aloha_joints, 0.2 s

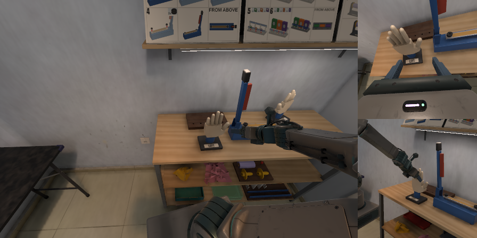R joints -29 -24 -80 137 -140 -23 -78, 358 -265 242, 74 1 -67, -14 -97 -18, 80. Torso joints 544. Base. Camera 5 130 704, 73 -18 -66, -24 -97 0
[-0.502, -0.424, -1.394, 2.397, -2.436, -0.409, -1.356, 0.73, 0.544, 0.000, 0.000, 0.000]

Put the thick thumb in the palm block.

done
